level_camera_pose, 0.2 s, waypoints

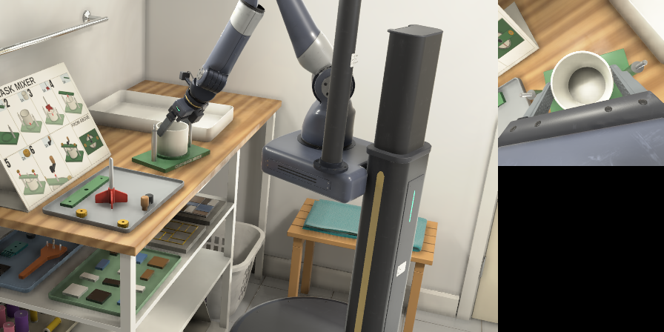R -182 671 1910, -50 80 34, 56 0 83, 95. Base. Camera 769, 2 38 93, 100 -7 0
R455668728450580534556500583095 B500500500

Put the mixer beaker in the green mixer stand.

R455669728450580534556500583085
